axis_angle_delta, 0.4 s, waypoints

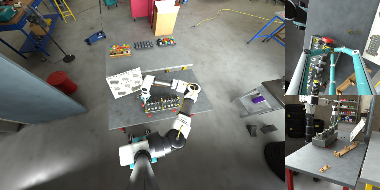R 451 -143 183, 0 0 -100, 96 -26 0, 12, tips 0 -12 199, 10 6 199, -11 7 199. Base. Camera 45 -23 1137, 45 -10 -89, -23 -97 0

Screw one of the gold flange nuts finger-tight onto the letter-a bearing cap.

position: 0.0 0.0 0.1; rotation: -0.01 0.00 -1.00 61.9; gripper: 0.0; thumb: 0.0 1.4 -0.5; index: -1.9 -1.1 -0.8; middle: 1.8 -1.2 -0.8
base: 0.0 -0.1 0.0
